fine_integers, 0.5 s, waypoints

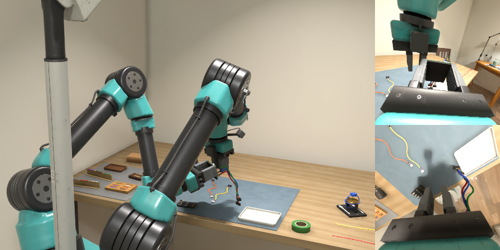R 643 32 162, 16 -5 -99, -9 -100 3, 21. L 554 10 182, 86 -41 30, -43 -90 0, 44. Camera -665 -972 739, 72 64 -25, 67 -74 1
64316,3217,16200,30870,-1353,2485,2051,55379,1014,18223,16317,-3713,22274,4373

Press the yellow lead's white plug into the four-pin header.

68391,8504,4721,31214,3748,80,2051,55392,1022,18224,16310,-3706,22287,3378
